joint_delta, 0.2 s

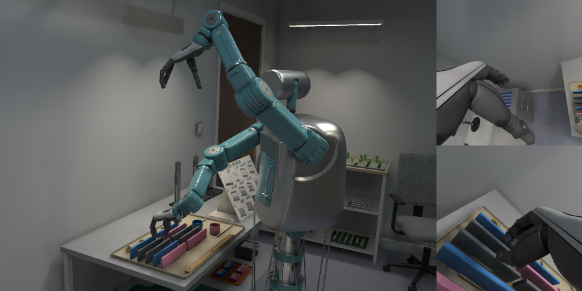R joints 69 -10 -108 51 31 -84 117, 547 -11 91, 17 -13 -98, 79 -57 21, 19, tips 15 30 124, 21 64 125, 4 64 126. L joints 127 23 -59 65 74 -115 38, 478 184 705, 0 0 -100, -100 0 0, 96, tips 15 12 123, 21 -106 124, 4 -106 125. Torso joints 427. Base. Camera 555 1475 750, -16 -97 -18, -99 15 4

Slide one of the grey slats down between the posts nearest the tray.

R492495498483496510500498t500503500i500500500m500499500 B500500500
